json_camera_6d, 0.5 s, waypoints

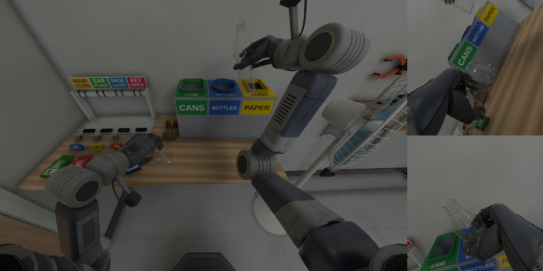R 117 -233 420, -67 2 74, 45 -78 43, 42, tips 15 16 124, 21 72 125, 4 74 125, -12 75 121, -28 70 109. L -178 63 492, 0 22 98, -57 80 -18, 37, tips 15 -21 124, 21 -70 125, 4 -75 126, -12 -74 121, -28 -90 109. Base. Head 0 42. Camera 1292, 0 -74 -67
{"right": {"position": [0.117, -0.233, 0.420], "rotation": [-0.591, -0.624, -0.511, 0.451, -0.781, 0.432], "gripper": 0.042, "thumb": [0.015, 0.016, 0.124], "index": [0.021, 0.072, 0.125], "middle": [0.004, 0.074, 0.125], "ring": [-0.012, 0.075, 0.121], "little": [-0.028, 0.070, 0.109]}, "left": {"position": [-0.178, 0.063, 0.492], "rotation": [0.818, 0.562, -0.123, -0.575, 0.798, -0.181], "gripper": 0.037, "thumb": [0.015, -0.021, 0.124], "index": [0.021, -0.070, 0.125], "middle": [0.004, -0.075, 0.126], "ring": [-0.012, -0.074, 0.121], "little": [-0.028, -0.090, 0.109]}, "base": [0.000, 0.000, 0.000], "head": [0.000, 0.734]}

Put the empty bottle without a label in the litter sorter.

{"right": {"position": [0.094, -0.319, 0.476], "rotation": [-0.385, -0.766, -0.516, 0.579, -0.635, 0.511], "gripper": 0.028, "thumb": [0.014, 0.029, 0.122], "index": [0.022, 0.065, 0.123], "middle": [0.004, 0.069, 0.124], "ring": [-0.012, 0.071, 0.121], "little": [-0.028, 0.071, 0.109]}, "left": {"position": [-0.178, 0.063, 0.492], "rotation": [0.819, 0.560, -0.120, -0.573, 0.799, -0.184], "gripper": 0.022, "thumb": [0.015, -0.027, 0.123], "index": [0.021, -0.066, 0.125], "middle": [0.004, -0.069, 0.124], "ring": [-0.013, -0.074, 0.122], "little": [-0.027, -0.090, 0.109]}, "base": [0.000, 0.000, 0.000], "head": [-0.015, 0.719]}
